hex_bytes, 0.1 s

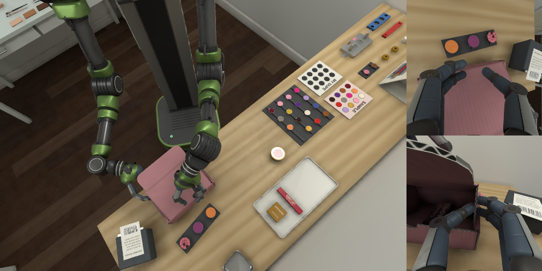R -286 838 113, 69 13 -71, -69 -17 -70, 0, tips 0 -6 141, 12 11 145, -12 8 145. L -124 805 91, -4 88 -47, -87 -26 -42, 28, tips 0 23 145, 12 -22 146, -12 -22 147. Base. Camera 941, -9 92 39, 100 10 0

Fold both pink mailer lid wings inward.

800800800800800800FFF8008008008008008008008008007EC83C882800800800C8F800800800800800800800800800800800800
